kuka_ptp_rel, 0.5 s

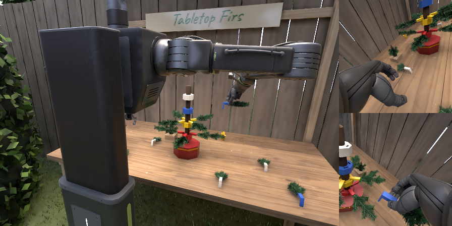R joints 77 83 -86 109 96 -43 11, 483 -321 322, -8 28 -96, 96 27 0, 7, tips 13 27 104, 21 46 105, 5 47 105, -8 35 47, -18 35 43. L joints 76 69 -117 105 106 -16 -12, 426 245 149, -18 -28 -94, -85 53 1, 45, tips 13 -10 105, 19 -68 105, 5 -68 105, -9 -34 56, -18 -33 50. Torso joints 780. Base. Camera -473 -389 541, 89 36 -29, 38 -92 0

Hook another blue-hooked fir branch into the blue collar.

R: PTP_REL {A1 0.00, A2 0.07, A3 0.00, A4 0.07, A5 0.00, A6 0.01, A7 0.00}
R: GRIP(0.0)
L: PTP_REL {A1 0.05, A2 0.04, A3 -0.05, A4 0.08, A5 -0.11, A6 0.03, A7 0.09}
SET_base({forward 37.1, left 111.9, turn_left -9.15})
